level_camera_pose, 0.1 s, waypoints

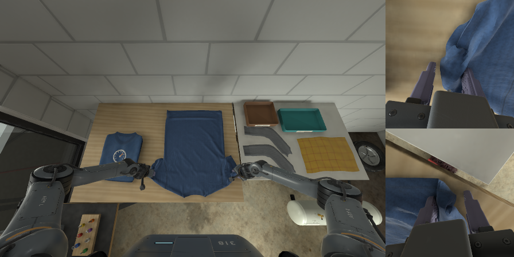R 314 992 46, 0 100 0, 62 0 -79, 46. L -301 990 46, 0 100 0, 99 0 -14, 46. Base. Head 0 69. Camera 1012, 0 93 36, 100 0 0
R578748261500600500562500421046 L425747261500600500599500486046 B500500500 E500500

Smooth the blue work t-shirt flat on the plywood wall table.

R578748262500600500563500422016 L425747261500600500599500486016 E499498
